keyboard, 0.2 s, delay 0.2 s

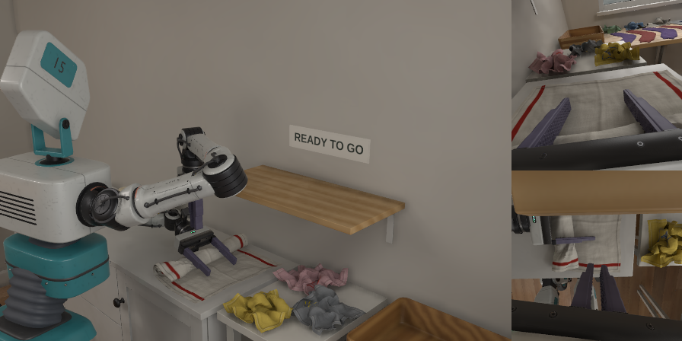R -180 600 1462, 1 100 0, 58 0 -82, 13. L -120 777 1546, 66 35 -67, -71 -1 -71, 100. Base. Camera 839, 0 29 96, 100 1 0

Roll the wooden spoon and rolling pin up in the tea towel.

R> z40 L> d1 r2
